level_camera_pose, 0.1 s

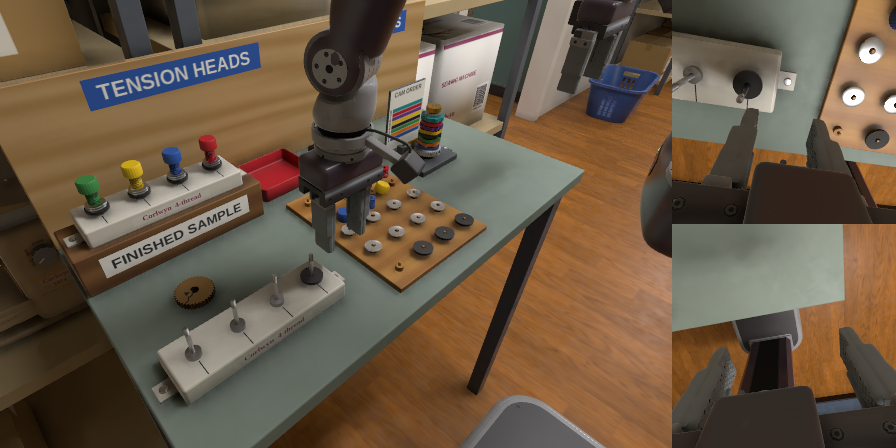R 423 243 717, 0 100 0, 74 0 67, 94. L 9 352 429, 0 100 0, 75 0 66, 45. Base. Camera 454, 0 62 78, 100 -1 0
R606561429500600500574500567094 L502588357500600500575500566045 B500500500

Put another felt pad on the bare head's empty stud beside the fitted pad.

L515590363501600500575500566045
